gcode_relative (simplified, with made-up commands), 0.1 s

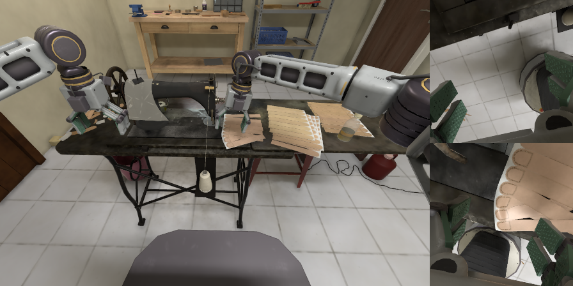R 657 -42 836, -4 17 -98, -1 -99 -17, 90. L 526 347 912, 0 0 -100, 0 -100 0, 112. Camera 109 4 1254, 73 2 -68, 2 -100 0

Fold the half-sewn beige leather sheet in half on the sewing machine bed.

T1 G91 G1 X-1.8 Y-2.2 Z2.3 A0.1 B0.8 C-3.8 S89.6
